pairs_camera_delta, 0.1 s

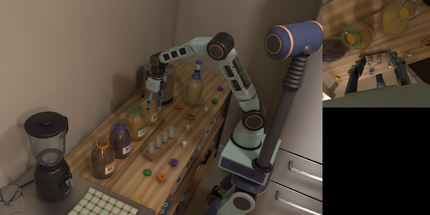R -38 -2 1774, -10 82 56, 54 -43 73, 76. Base. Camera 1219, 9 -82 -56

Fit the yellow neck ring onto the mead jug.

position x=+37 y=+2 z=+37 rotation rx=-0.5 ry=+4.5 rz=+3.1 | base forward=+0 left=+0 turn_left=+0.0
